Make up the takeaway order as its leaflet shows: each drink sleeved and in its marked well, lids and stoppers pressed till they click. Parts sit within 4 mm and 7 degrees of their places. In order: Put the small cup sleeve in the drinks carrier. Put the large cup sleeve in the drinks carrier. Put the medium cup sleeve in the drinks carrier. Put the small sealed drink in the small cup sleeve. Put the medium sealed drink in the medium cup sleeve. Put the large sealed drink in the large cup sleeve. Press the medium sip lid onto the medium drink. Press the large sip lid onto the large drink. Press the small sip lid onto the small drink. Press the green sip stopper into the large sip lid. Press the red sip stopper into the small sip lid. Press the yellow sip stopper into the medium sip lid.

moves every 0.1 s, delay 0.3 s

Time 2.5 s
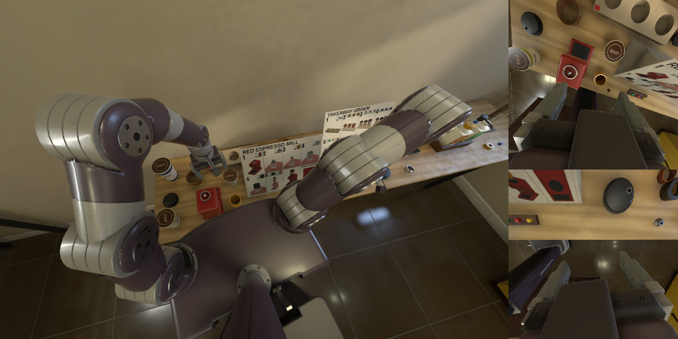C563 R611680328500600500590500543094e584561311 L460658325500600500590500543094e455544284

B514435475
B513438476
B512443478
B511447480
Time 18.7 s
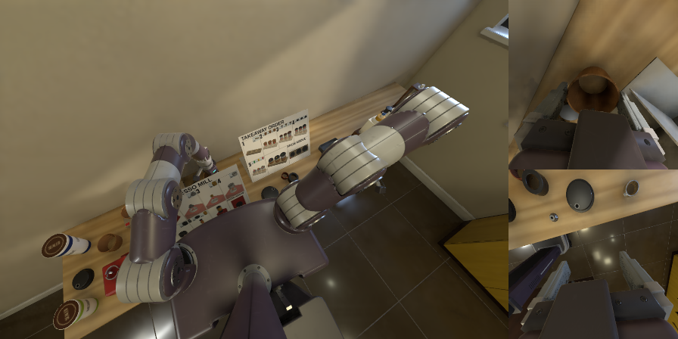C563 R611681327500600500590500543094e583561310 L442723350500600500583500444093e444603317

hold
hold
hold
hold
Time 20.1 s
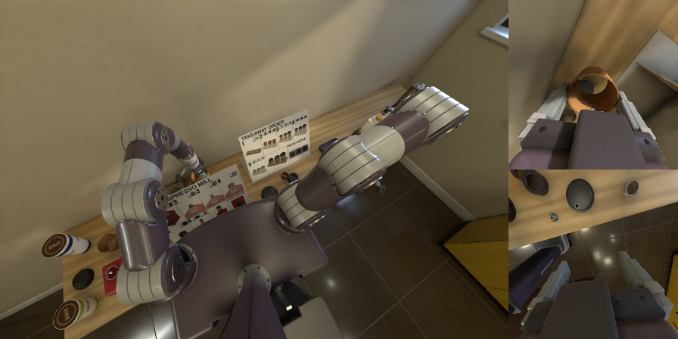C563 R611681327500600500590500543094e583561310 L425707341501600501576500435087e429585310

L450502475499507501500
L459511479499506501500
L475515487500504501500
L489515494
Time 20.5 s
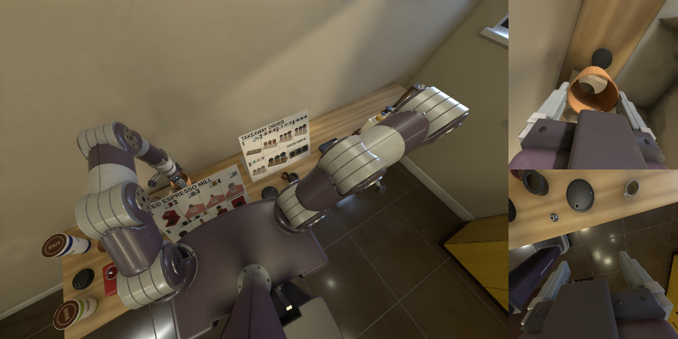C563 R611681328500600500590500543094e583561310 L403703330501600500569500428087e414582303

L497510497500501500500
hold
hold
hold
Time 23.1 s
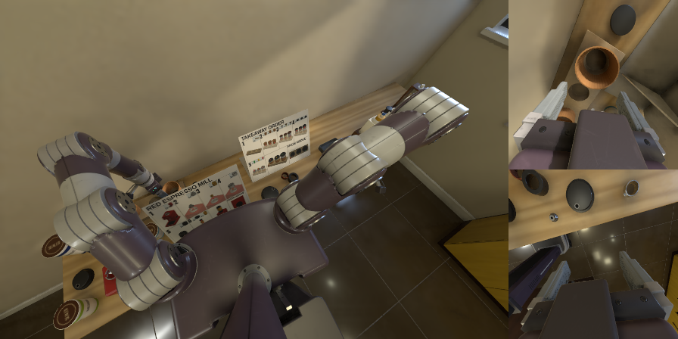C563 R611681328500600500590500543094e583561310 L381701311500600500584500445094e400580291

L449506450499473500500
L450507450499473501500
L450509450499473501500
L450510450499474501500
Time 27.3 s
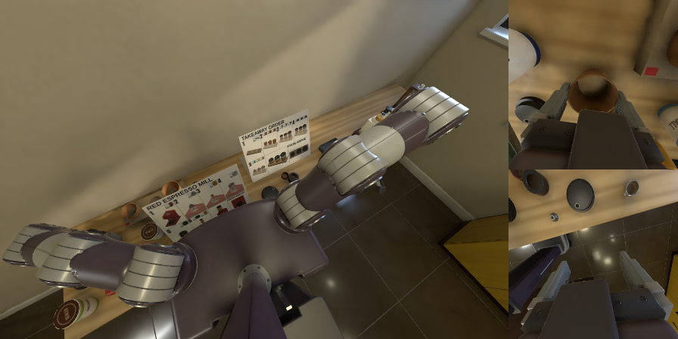C563 R611681328500600500590500543094e584561311 L329727260500600500590500543084e373615253

L514467508500489501500
L525461516500483500500
L532457527500479500500
L534459536500478499500
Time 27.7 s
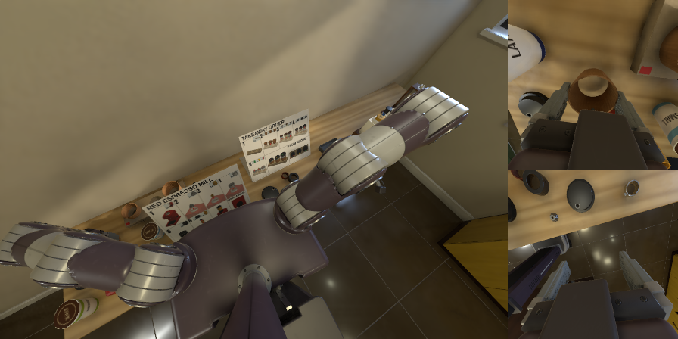C563 R611680328500600500590500543094e584561311 L333717262498600500585501553084e374605254

L534465544500478499500
L534472548500479499500
L534481552501480499500
L536490554501481498500
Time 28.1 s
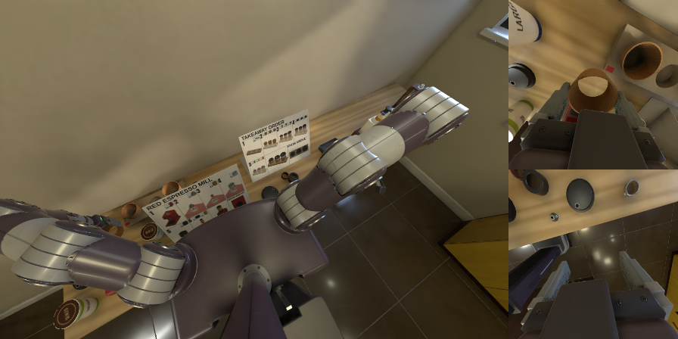C563 R611681328500600500590500543094e584561311 L344703276497600499567502574084e380586264

L539501552501482498500
L539511549502483499500
L535523540502485499500
L529530529502487499500
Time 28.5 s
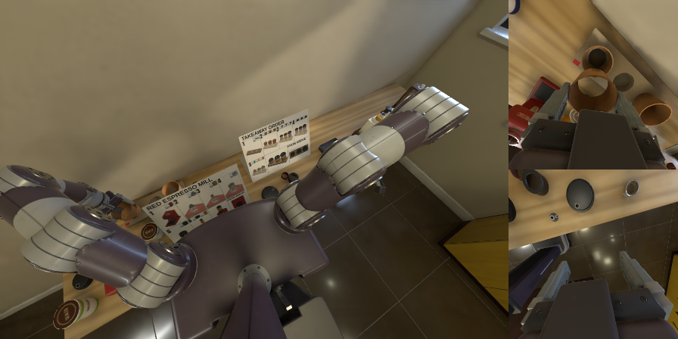C563 R611681328500600500590500543094e584561310 L360699300499600499541502591084e390581278

L518529516502491499500
L507522506501495499500
L502512501501498500500
hold
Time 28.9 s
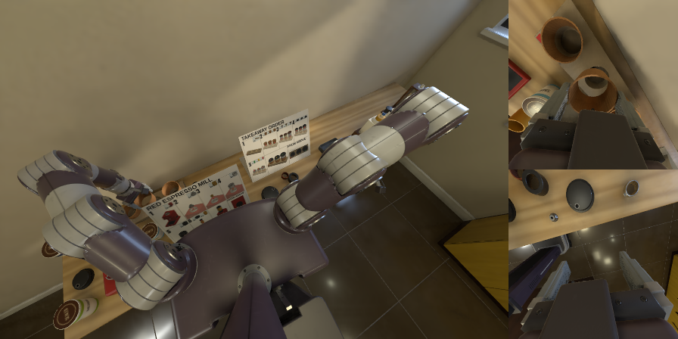C563 R611681327500600500590500543094e584561310 L369709310500600500527500596084e394589288

hold
hold
L499506500
L499512501
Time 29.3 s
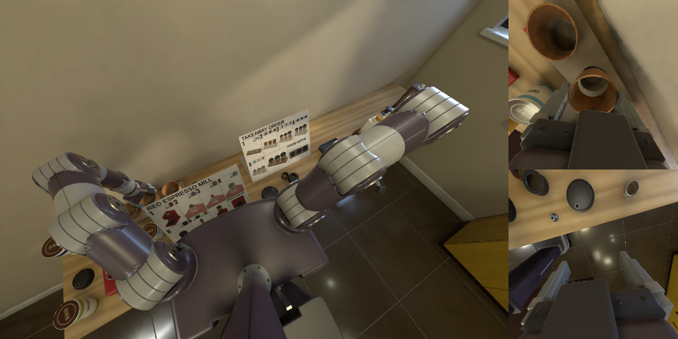C563 R611681328500600500590500543094e584561310 L370712311500600500525500597084e394592289

L499515500
L500513499
L500507499
hold
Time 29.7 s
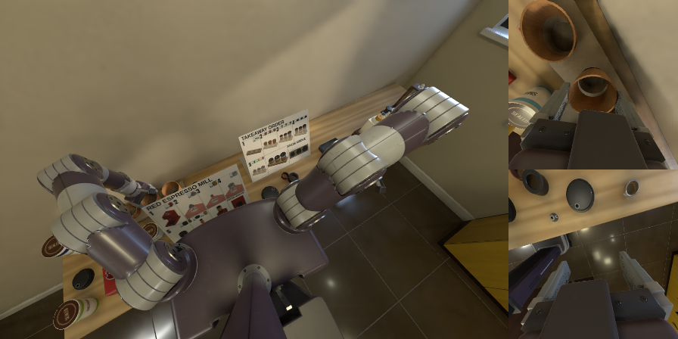C563 R611681328500600500590500543094e584561310 L370716311500600500525500597084e393596290

L500500499
hold
L500500499500500499514
hold
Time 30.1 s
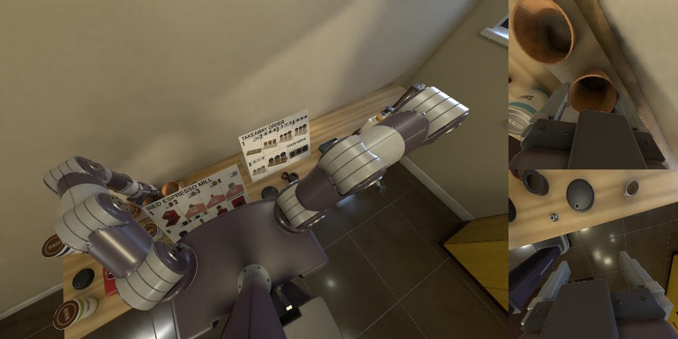C563 R611681328500600500590500543094e584561310 L370718311500600501525500597084e393597290

L499499499500500500500
hold
hold
hold
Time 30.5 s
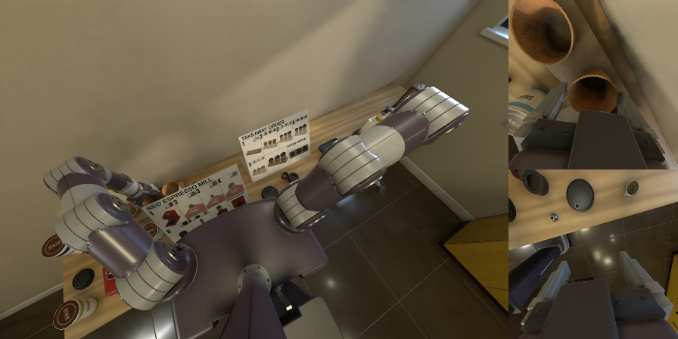C563 R611681328500600500590500543094e584561310 L370718311500600500525500597094e393598290

L500498500
L500491499
L500481498
L500470493499500498500
L499462486498500495500
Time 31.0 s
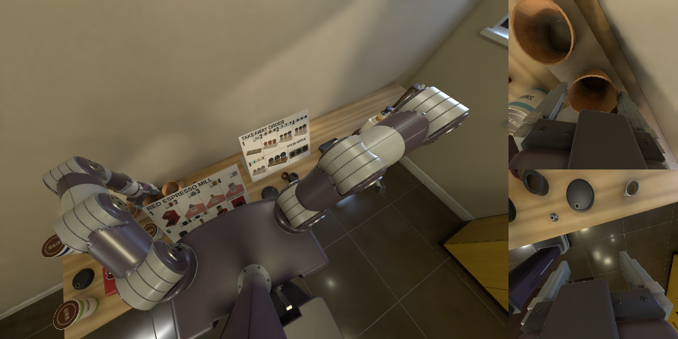C563 R611681328500600500590500543094e584561310 L370717311500600500525500597094e393596290

L497459471497500493500
L495462457497500493500
L498471446497500495500
L504482441
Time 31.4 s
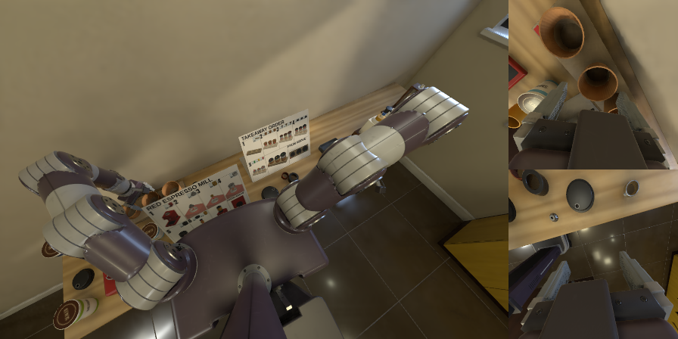C563 R611681327500600500590500543094e584561310 L369702305505600499525500597094e393584284

L515498443499500501500
L523513450500500503500
L526525462501500504500
L523531474502500505500
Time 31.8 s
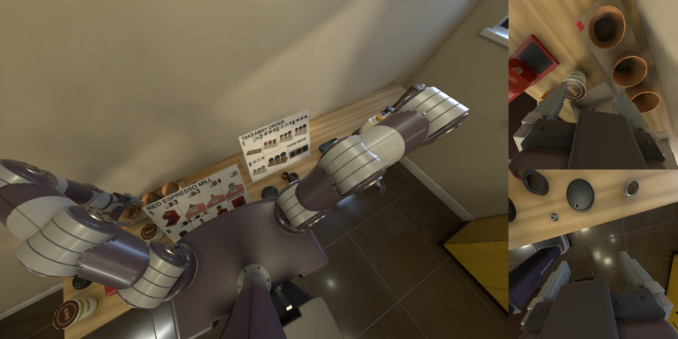C563 R611681328500600500590500543094e584561311 L372695284508600497525501597094e392573272

L514527486502500505500
L506520495
L501510499501500502500
hold
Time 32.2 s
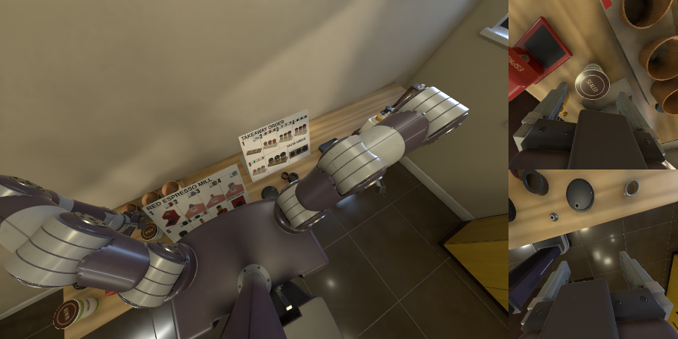C563 R611681328500600500590500543094e584561311 L381706272501600500525500597094e389579268

hold
hold
Re501500500 L500507500e502508500
Re502500500 L500514501500500499500e501515500
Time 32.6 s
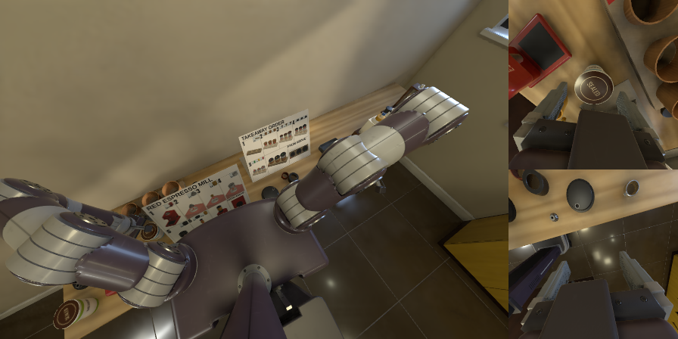C563 R611681328500600500590500543094e584561311 L381708272500600500525500597094e389581268

Re502500500 L501519501e500519501
L500518500
L500512499
hold
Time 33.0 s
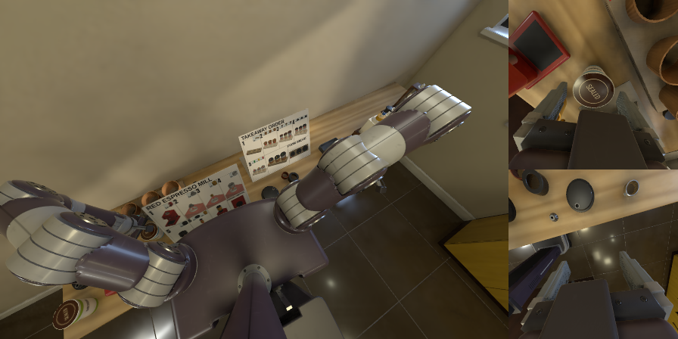C563 R611680328500600500590500543094e584560311 L381712272500600500525500597094e389585268

hold
hold
L500499500500500500478
hold
hold
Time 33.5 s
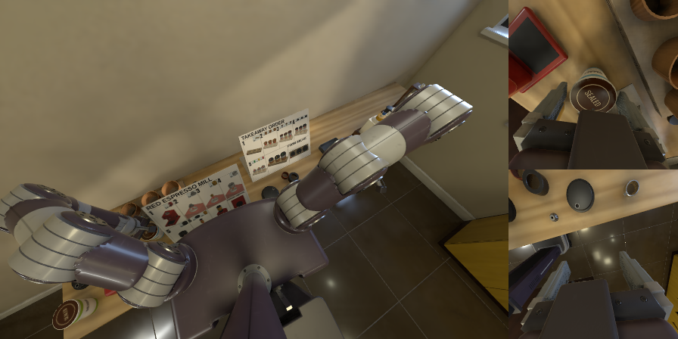C563 R611680328500600500590500543094e584560311 L381715272500600500525500597094e389588268

L499500499
hold
hold
hold
L499490499500499500500
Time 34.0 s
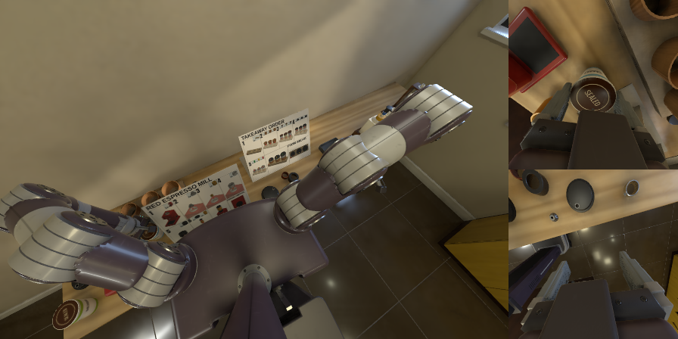C563 R611680328500600500590500543094e584560311 L381715272501600500525500597078e389588268

L496479499501497500500
L484467500500491500500
L471459502500485500500
L459457508500481500500
L452461518500479500500
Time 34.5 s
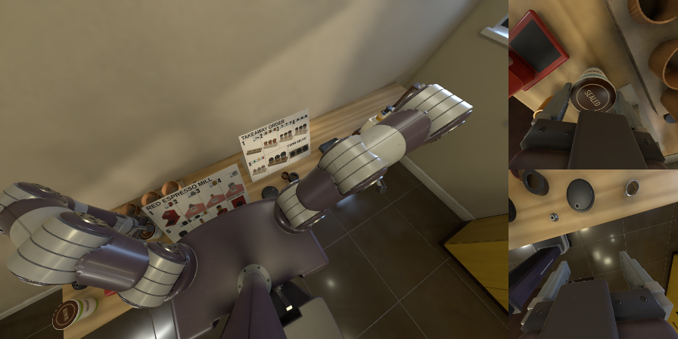C563 R611680328500600500590500543094e584560311 L379708272500600500519500598078e390581267

L452468531500477500500
L456475541500477500500
L462485545500477500500
L469494543500478501500
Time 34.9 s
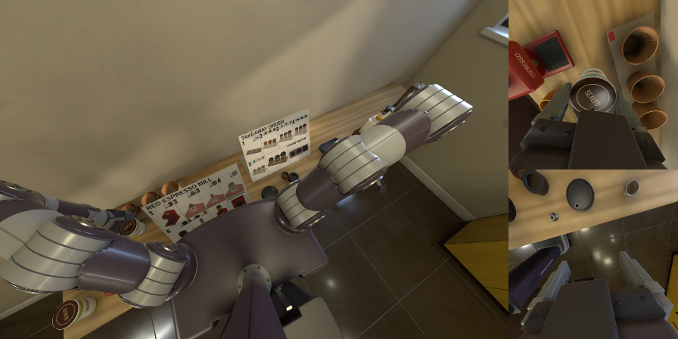C563 R611680328500600500590500543094e584560311 L360692279501600500489500599078e390573266

L480505530501484501500
L489510516501491501500
L496508505501496501500
hold
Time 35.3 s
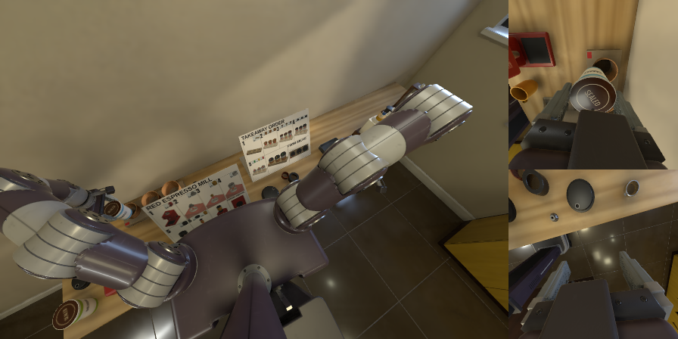C563 R611680328500600500590500543094e584560311 L348689295502600499462501592078e387580273

hold
hold
L501505499
L501512499
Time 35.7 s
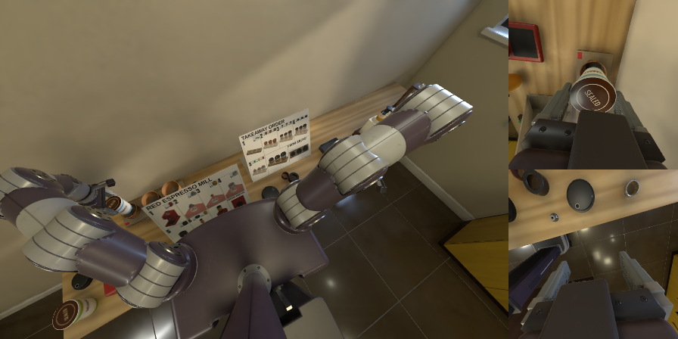C563 R611680328500600500590500543094e584560311 L346692297501600500457500590078e387583275

L501520498
L501525498
L500528499
L500529500
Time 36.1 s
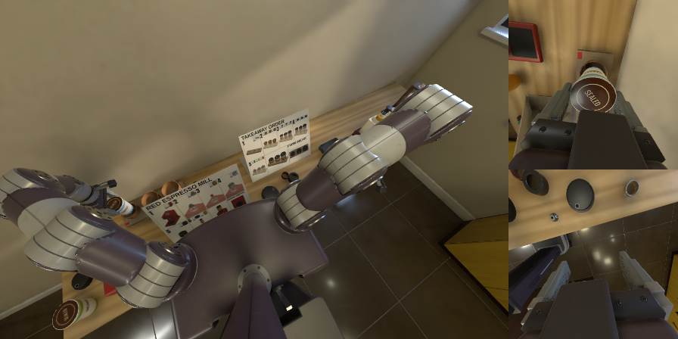C563 R611680328500600500590500543094e584560311 L346696297501600500457500590078e385586275

L500527500
L501524499
L500517499
L501510499
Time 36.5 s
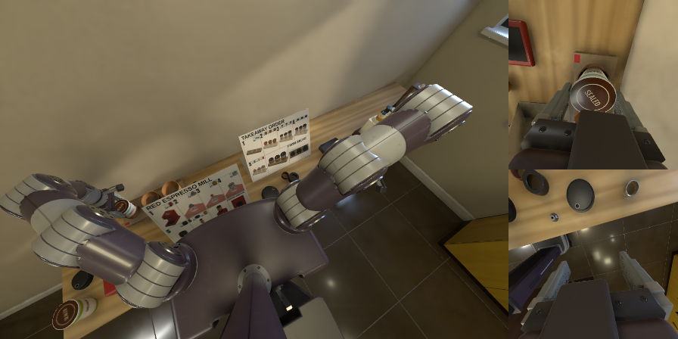C563 R611680328500600500590500543094e584560311 L346708297501600500457501590078e383597276

L500503499
hold
hold
L501500499500500500516
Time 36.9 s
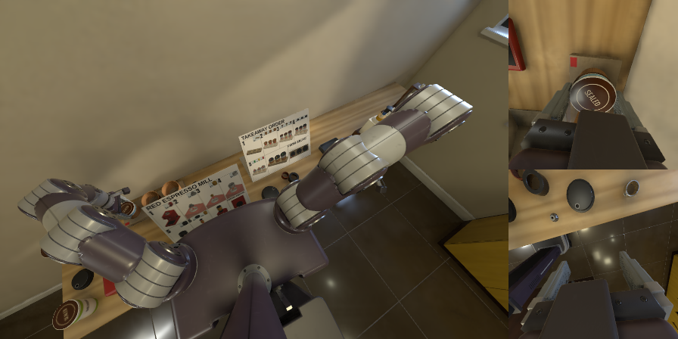C563 R611680328500600500590500543094e584560311 L346715297501600500457500590078e383602276

hold
hold
L500499499
hold
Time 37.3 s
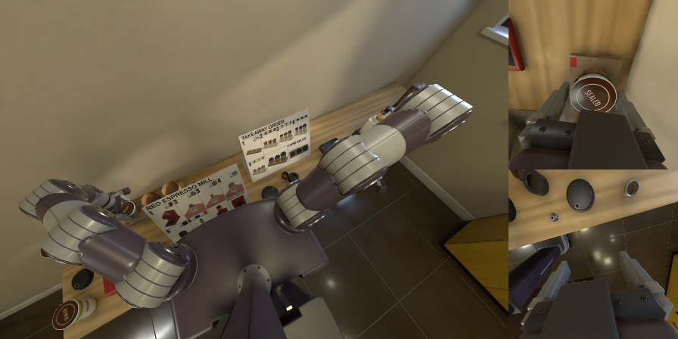C563 R611680328500600500590500543094e584560311 L346715297501600500457500590094e383602276

hold
L500494499
L500485499
L499474493
L497467481
L494468464
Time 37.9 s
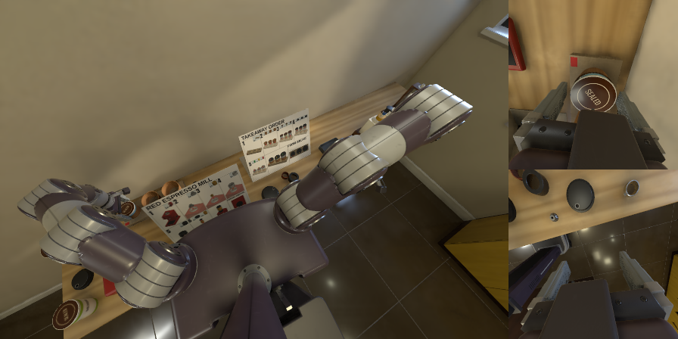C563 R611680328500600500590500543094e584560311 L346711297501600500457500590094e383599276

L491476447
L489484437
L488489434
L488491433
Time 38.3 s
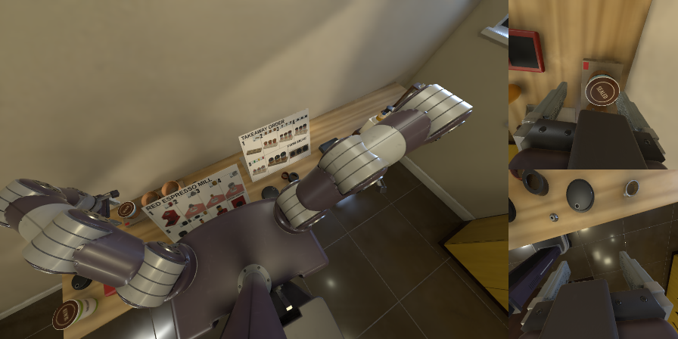C563 R611680328500600500590500543094e584560311 L343700280500600501457499590094e382587267

L488493433
L488494433
L488495432
L489496432
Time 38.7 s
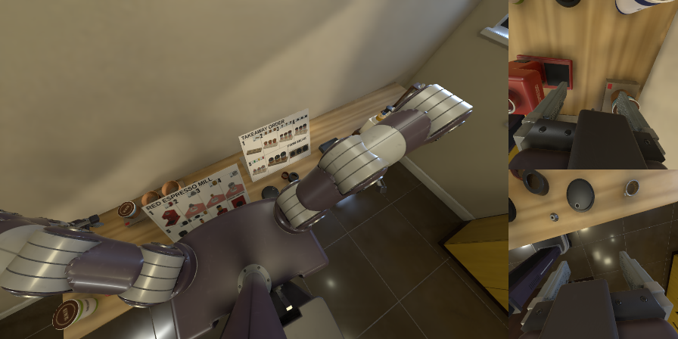C563 R611680328500600500590500543094e584560311 L340696257501600501457499590094e380582250

L488497432
L488499433
L488500433
L489504436
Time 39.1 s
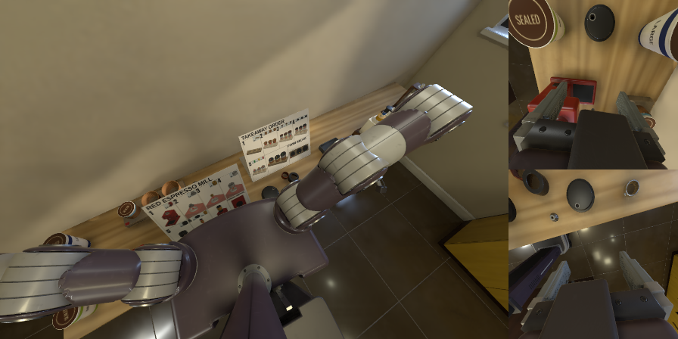C563 R611680328500600500590500543094e584560311 L335695226501600501457499590094e379583233

L490510442498500501500
L493516456
L496518476
L498514491
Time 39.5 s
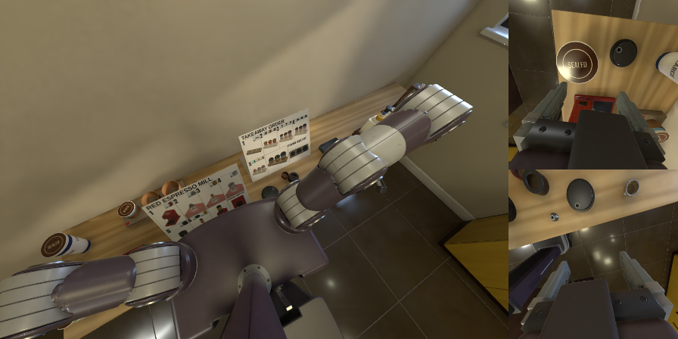C563 R611680328500600500590500543094e584560311 L331697204501600501457499590094e378590218

L500507498
hold
hold
hold
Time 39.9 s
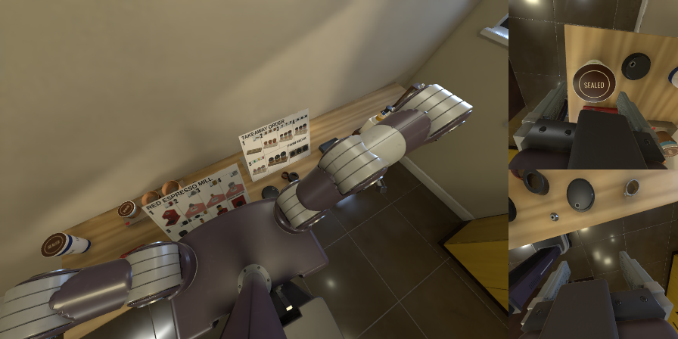C563 R611680328500600500590500543094e584560311 L330703198500600500457500590094e378597215

L497504500
L494509499
L495513499
L498515500
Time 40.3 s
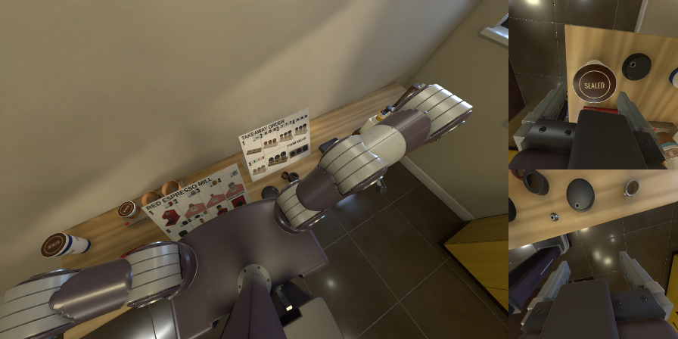C563 R611680328500600500590500543094e584560311 L330703198500600500457500590094e378598215

L500514501
L500511500
L501506500
hold
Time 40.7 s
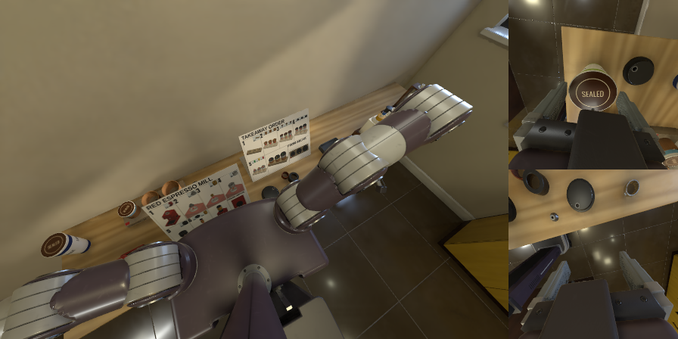C563 R611680328500600500590500543094e584560311 L329709197500600500457500590094e377605215

hold
hold
L500499500500500500488
hold
L500500500
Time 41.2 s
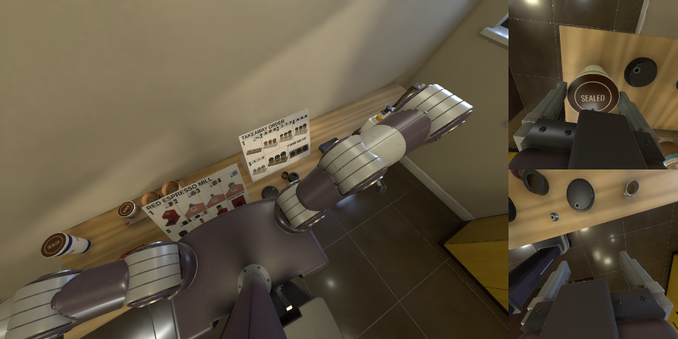C563 R611680328500600500590500543094e584560311 L329711197500600500457500590094e377606215

hold
hold
hold
L500490502
L500479507
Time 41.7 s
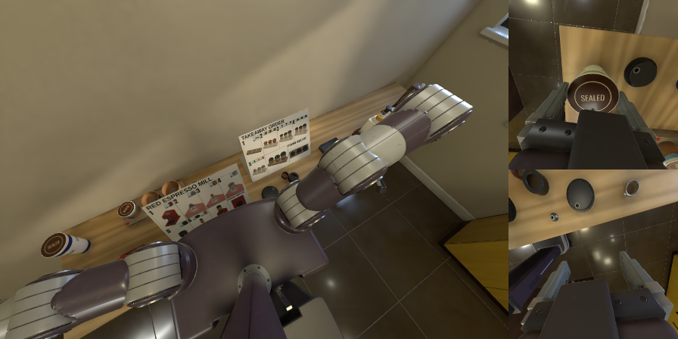C563 R611680328500600500590500543094e584560311 L329711197500600500457500590089e377606214

L500470524
L504467543
L507469558
L511473564
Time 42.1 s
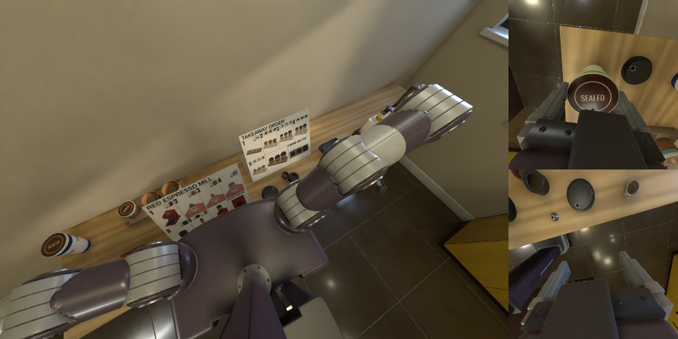C563 R611679328500600500590500543094e585560312 L329703204500600500457500590089e377599218

L515477566501500499500
L517478565
L519480565
L522481565
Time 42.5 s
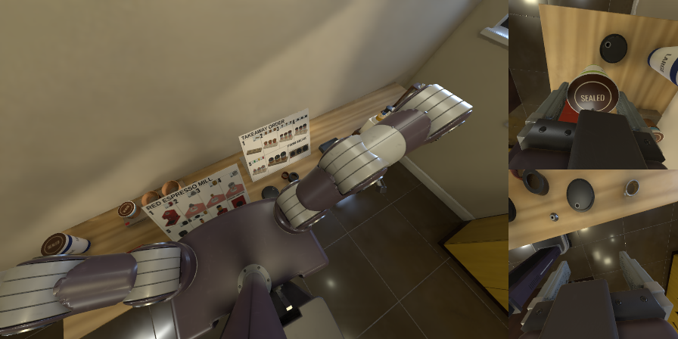C563 R611680328500600500590500543094e584560311 L332694226500600499457501590089e378584232

L524482564
L526482564
L528483563
L529484562
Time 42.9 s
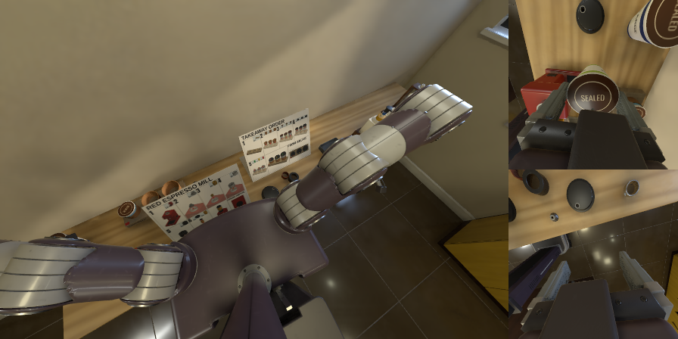C563 R611680328500600500590500543094e584560311 L340686253500600499457501590089e383574248

L531486562
L532487561
L535490560
L535492558501500500500
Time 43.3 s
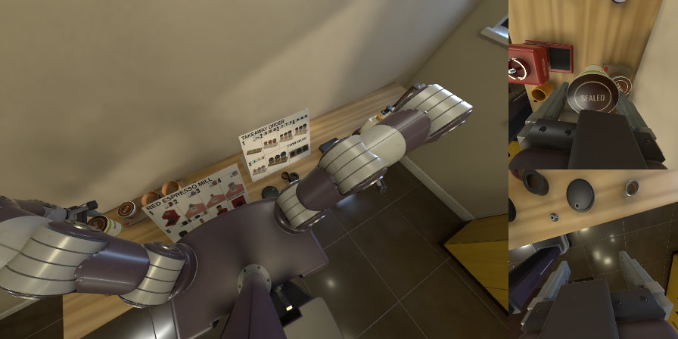C563 R611680328500600500590500543094e584560311 L351680279500600499457501590089e391568263

L535499554
L532506547
L522512530
L511514514
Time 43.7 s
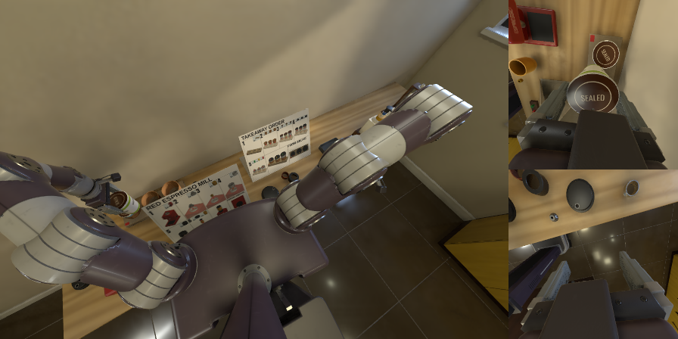C563 R611680328500600500590500543094e584560311 L366679305500600499457501590089e400566277

L503510504
hold
hold
hold
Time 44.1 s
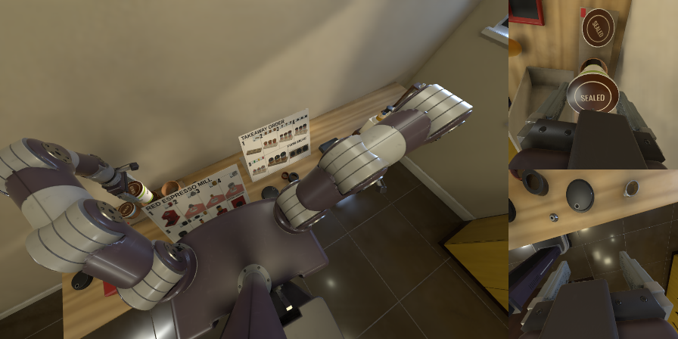C563 R611680327500600500590500543094e584560310 L370684311501600499457501590089e401570283

L501498499
hold
L500502498
L500508498
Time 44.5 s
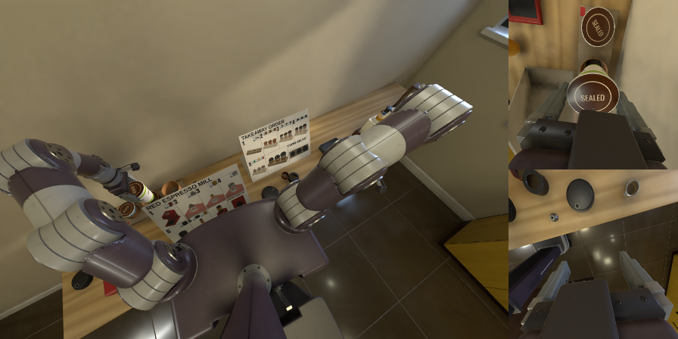C563 R611680328500600500590500543094e584560311 L370684311500600500457500590089e401570283

L500517498
L500524499
L500529499
L500531499
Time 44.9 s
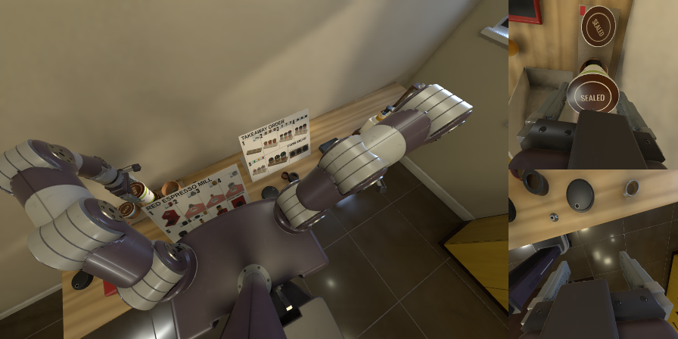C563 R611680328500600500590500543094e584560311 L370688311501600500457500590089e400573284

L500531499
L500530499
L500525499
L500517499
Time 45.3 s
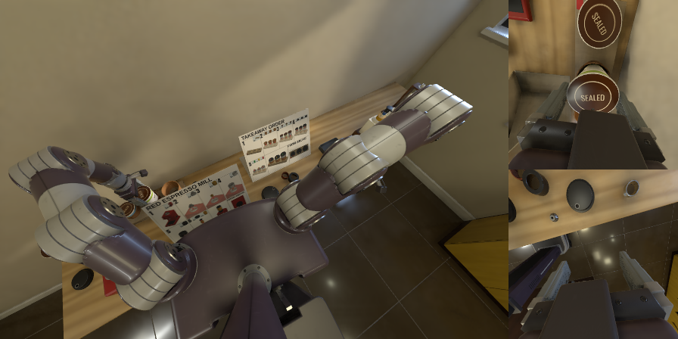C563 R611680328500600500590500543094e584560311 L370701311501600499457501590089e397584287

L500509499
hold
hold
hold
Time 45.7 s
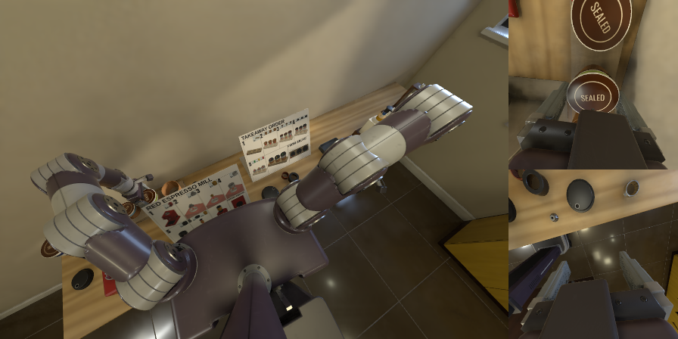C563 R611680328500600500590500543094e584560311 L370710311501600499457501590089e395591288

L499499499
hold
hold
hold
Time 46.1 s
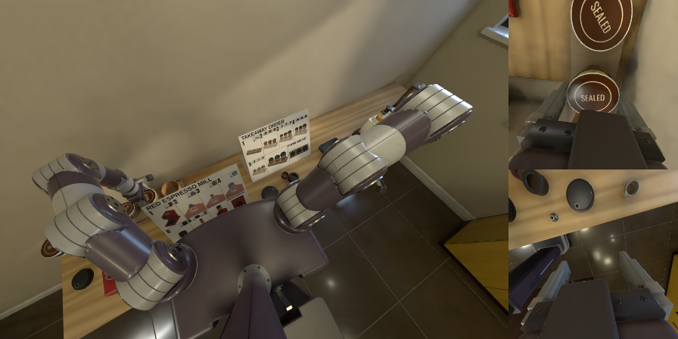C563 R611680328500600500590500543094e584560311 L370710311501600499457501590089e395591288

L500498499
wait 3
L500498499500500500514
L500500499
L501501499
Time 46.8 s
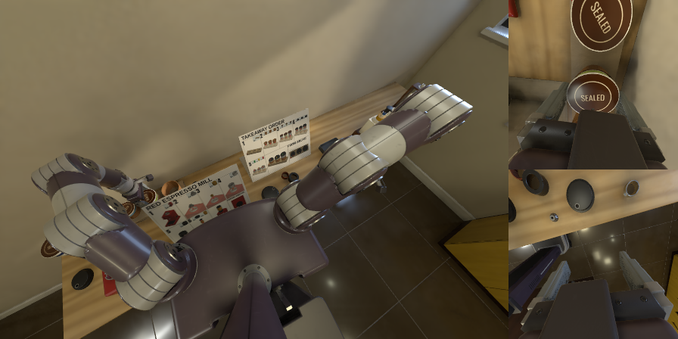C563 R611680328500600500590500543094e584560311 L370710311501600500457501590089e395591288

hold
hold
L500494499
L500484499
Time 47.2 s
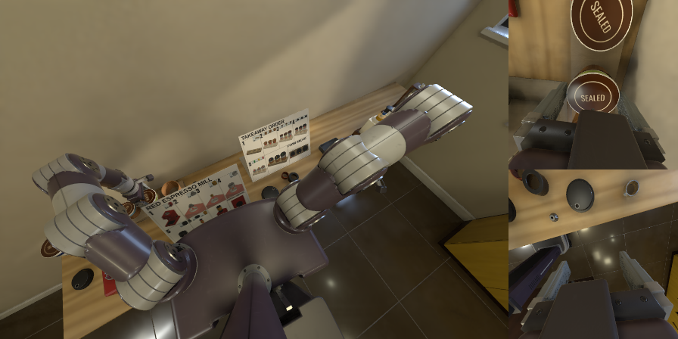C563 R611680328500600500590500543094e584560311 L370710311500600500457501590094e395591288

L498476497500506501500
L495474495499515503500
L489476490497524504500
L482480485496530505500
